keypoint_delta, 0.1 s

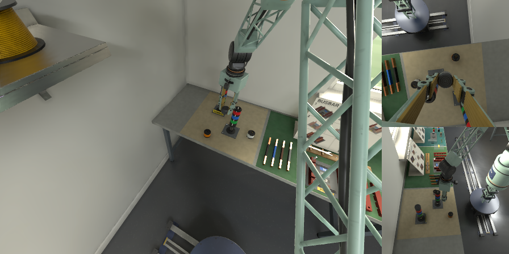R 216 625 675, 0 100 1, -72 -1 69, 48. Camera 873, 0 77 64, 100 0 0

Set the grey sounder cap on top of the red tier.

R521469501500500511501500485
